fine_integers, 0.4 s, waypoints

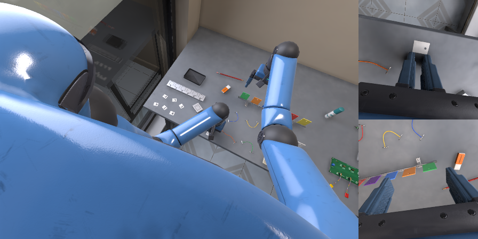R 648 -40 195, 0 0 -100, 0 100 0, 94. L 427 54 12, 0 0 -100, -7 100 0, 15. Camera 79 31 866, 33 21 -92, 54 -84 0
64838,-3996,19458,-7,-31411,2,9400,42661,5415,1201,-1034,31398,-4,1522

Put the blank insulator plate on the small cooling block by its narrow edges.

64854,-3986,19462,-3,-31413,3,9400,42019,5392,1070,-1038,31425,-4,1520
